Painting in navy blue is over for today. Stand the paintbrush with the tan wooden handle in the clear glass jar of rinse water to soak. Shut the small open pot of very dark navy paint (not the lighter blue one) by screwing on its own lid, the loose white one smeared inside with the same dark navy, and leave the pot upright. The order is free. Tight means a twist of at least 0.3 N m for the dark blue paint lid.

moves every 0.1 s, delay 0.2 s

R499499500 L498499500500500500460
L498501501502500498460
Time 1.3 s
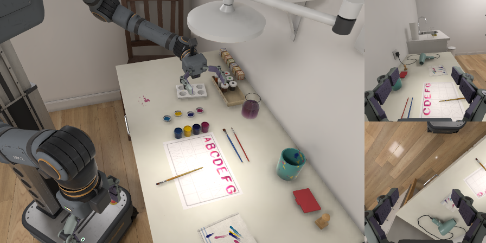C545 R456641316500600500549500587106e389612354 L522639427534507406406507466106e430608506

L497504504506499496460
L497509507511498493460
L495514511517497490460
R498499500 L494519515522497487471
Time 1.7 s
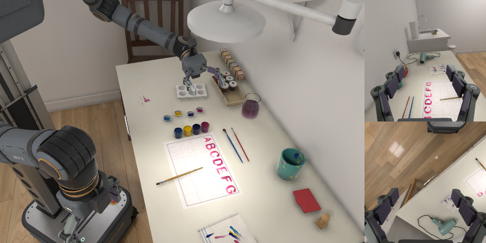C545 R457641316500600500549500587106e389612354 L522640428535509407406510466082e430607507

L493521517525498485500
L493523518527499484500
L494523518528500485500
L494523519529501485500
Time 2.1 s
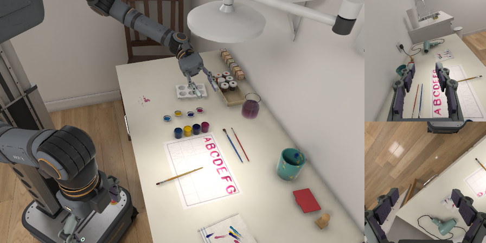C545 R456641316500600500549500587106e389612354 L521647433540525412410531468046e428604512

L494523519529502486500
L493524519530504487500
L492524519530505488500
L493523519530506489500
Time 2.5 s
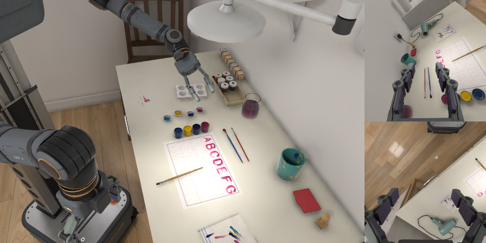C545 R456641316500600500549500587106e389612354 L519654438545544422417553483046e426601517

L493524520530507489500
L494523520530508490500
L493524519530509491500
L493524520530509492500
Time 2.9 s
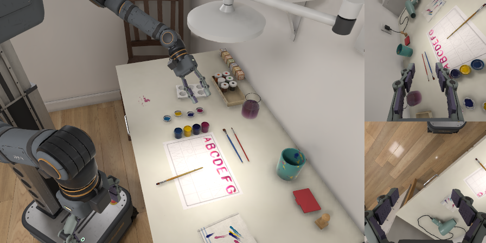C545 R456641316500600500549500587106e389612354 L518662444547561436424565507046e425599519

L493524520531510493500
L494523520531511495500
L493522520531512496500
L493522520530512498500
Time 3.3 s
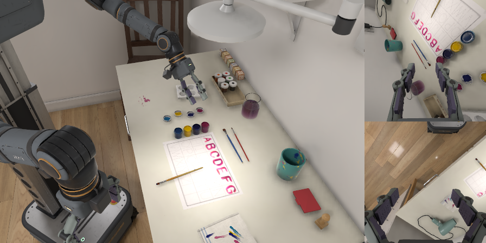C545 R456641316500600500549500587106e389612354 L516670451547575454433564536046e423601517

L493523520530513499500
L493523520530514500500
L493523519529514501500
L492523519529515502500
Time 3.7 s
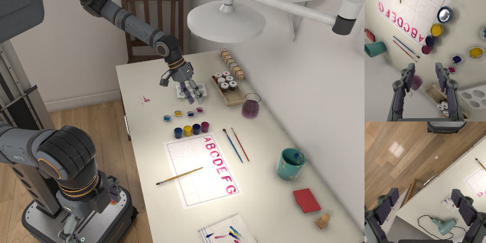C545 R456641316500600500549500587106e389612354 L514678457544586474441550564046e421606513

L492523519529515504500
L492522518527514505500
L493519517525513506500
L494516514520511505500
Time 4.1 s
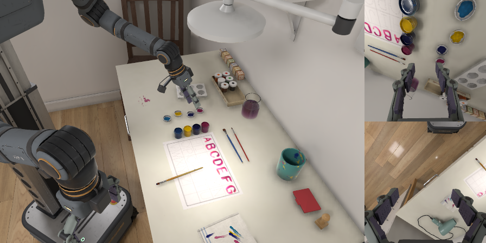C545 R456641316500600500549500587106e389612354 L512686463540591495453525585046e420611505

L495512511516509504500
L496507507510506503500
L497504503506503502500
hold
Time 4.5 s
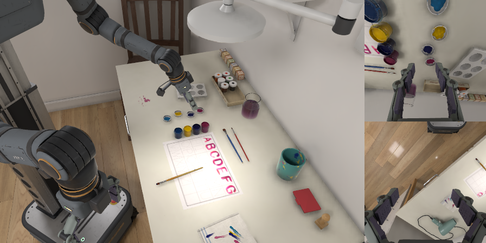C545 R456641316500600500549500587106e389612354 L511691468536593510463504593046e420615497

hold
L499499500
hold
hold
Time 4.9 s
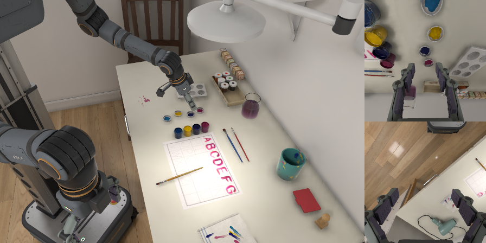C545 R456641316500600500549500587106e389612354 L510692468535593513465500594046e420616495

hold
L498498500
L498498501
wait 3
L499500500
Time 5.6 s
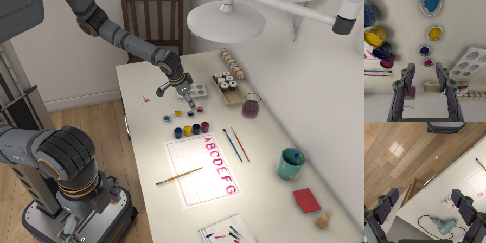C545 R456641316500600500549500587106e389612354 L510692468535593513465500594046e420616495

L499508499
L499518499
L500527499
L499531499
L499527500500500499500
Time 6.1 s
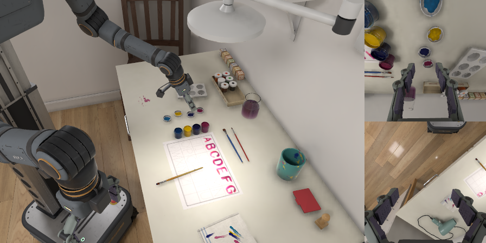C545 R456641316500600500549500587106e389612354 L510694468535593513465500594046e420616494

L499520499
L499511500
L499505500
hold
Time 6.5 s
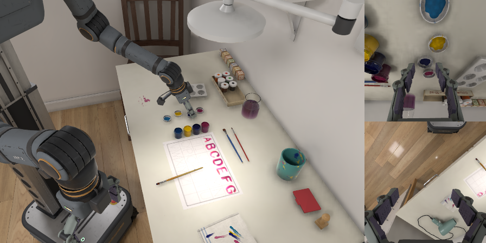C545 R457641316500600500549500587106e389612354 L510703468535593513465500594046e421618489

L499500500500500500474
L499499500
hold
hold
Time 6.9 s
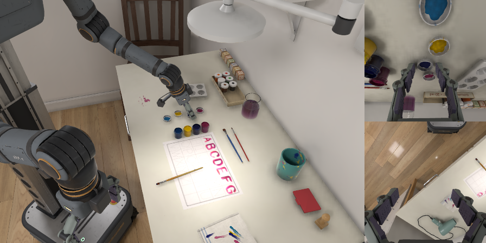C545 R456641316500600500549500587106e389612354 L510705468535593513465500594046e421618489

hold
hold
hold
hold
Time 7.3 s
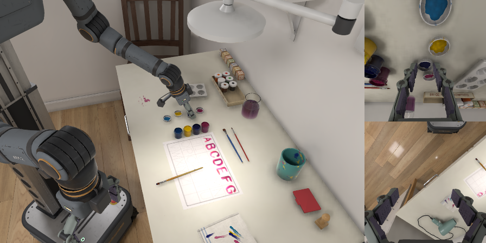C545 R456641316500600500549500587106e389612354 L510705468535593513465500594036e421618488

R503503504502495499460 L499490500498501501500
R507508509505490499460 L499481500497502503500
R513515516509483498460 L497468497494504506500
R518519523512477497500 L495459491492506509500
R521523529516472495460 L488457479490507511500
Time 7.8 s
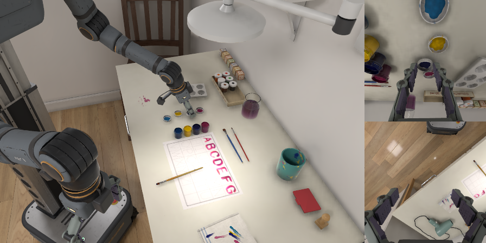C545 R458643318500600503544497590105e390611354 L510701468534593511466501594036e421618490

R522524534518470494460 L483458465488509512500
R520523537519469493500 L476466453487509513500
R518521539519470491500 L473472446487509512500
R516519540520471490500 L471476442487509512500
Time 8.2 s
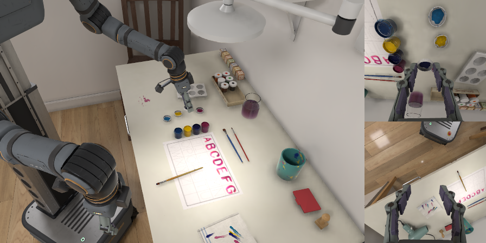C545 R465650327501598520515481597056e393610354 L507689462524597499472508596036e422615498

R514517542520472489500 L471478441487509512500
R512515543521473489500 L470478440487509511500
R510512544521473488500 L471478440487509511500
R508510545521475487500 L471479441487509511500
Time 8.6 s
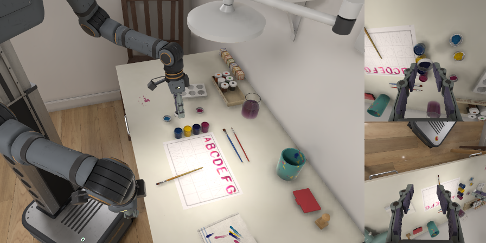C545 R470657339500592540482460590052e397607354 L498681444511598484480517596036e422616494

R506507545522476486500 L471478441487509511500
R504505545522478486500 L471478441487508511500
R503502545522479485500 L470478441487508510500
R501499545522481484500 L471478441486508510500
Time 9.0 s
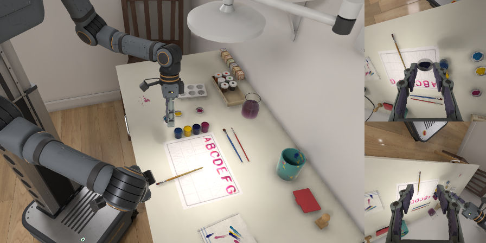C545 R473660353498580560453446570052e401604354 L489675426497596471486528595036e421619485

R499497545523482484500 L471479442486508509500
R497495541522484485500 L474480447487507509500
R496494536520487486500 L476482454489506508500
R497494527515491489500 L482486464491505506500
